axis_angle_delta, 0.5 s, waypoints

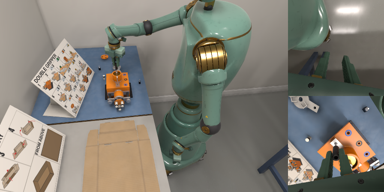R 501 -63 974, 0 0 -100, -96 28 0, 15. L 74 282 483, 0 0 -100, 2 100 0, 30. Base. Camera 268 842 1638, 4 -70 -71, -100 -9 3

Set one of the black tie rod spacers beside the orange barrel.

right position: 0.0 0.0 -1.2; rotation: 0.04 -0.08 -1.00 0.5; gripper: 0.0
left position: 0.0 0.0 0.0
base: 0.0 0.0 0.0
